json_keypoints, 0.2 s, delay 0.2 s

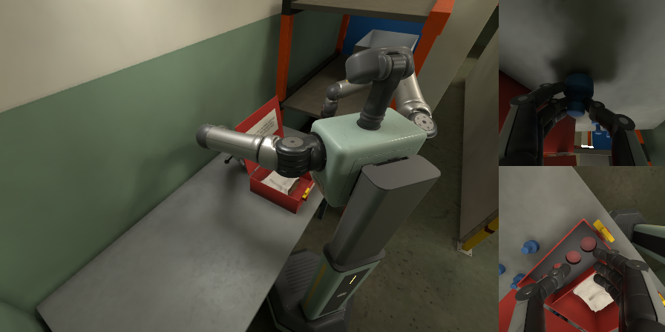R 449 -142 215, 0 0 -100, -100 0 0, 34, tips 0 -27 145, 23 25 146, 0 25 147, -23 25 146. L 609 243 55, 12 -49 -86, 97 23 1, 13, tips 0 9 144, 23 -32 147, 0 -22 145, -23 -30 146. Base. Camera -422 520 1016, 70 -20 -69, -28 -96 -1
{"right": {"points": [449.1, -141.2, 334.6, 476.5, -141.5, 214.7, 422.3, -141.6, 214.5], "thumb": [0.0, -26.5, 144.8], "index": [23.0, 25.2, 146.2], "middle": [0.0, 25.4, 147.1], "ring": [-23.0, 25.0, 146.4]}, "left": {"points": [594.9, 302.6, 158.2, 625.6, 247.0, 55.1, 593.4, 239.5, 54.9], "thumb": [0.0, 8.9, 143.7], "index": [23.0, -32.2, 146.9], "middle": [0.0, -21.8, 145.1], "ring": [-23.0, -29.7, 146.4]}, "base": [0.0, 0.0, 0.000]}

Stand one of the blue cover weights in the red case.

{"right": {"points": [448.9, -141.3, 334.6, 476.4, -141.7, 214.7, 422.1, -141.8, 214.6], "thumb": [0.0, -26.5, 144.7], "index": [23.0, 24.8, 146.0], "middle": [0.0, 25.9, 146.3], "ring": [-23.0, 25.8, 146.5]}, "left": {"points": [590.9, 317.8, 173.4, 614.7, 260.6, 70.1, 595.2, 256.1, 70.1], "thumb": [0.0, -0.2, 139.5], "index": [23.0, -29.6, 146.2], "middle": [0.0, -10.0, 141.0], "ring": [-23.0, -30.4, 146.3]}, "base": [0.1, 0.1, 0.000]}
